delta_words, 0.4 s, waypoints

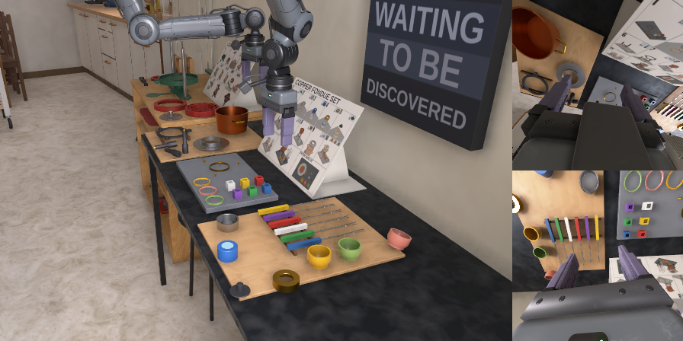R 56 397 1097, 0 100 0, -49 0 87, 74. L -4 372 1592, 0 100 0, 56 0 -83, 94. Base. Camera 633, 0 41 91, 100 -1 0

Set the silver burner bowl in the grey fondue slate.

R left 100 down 115 near 56 cw 6 L right 0 B500500500
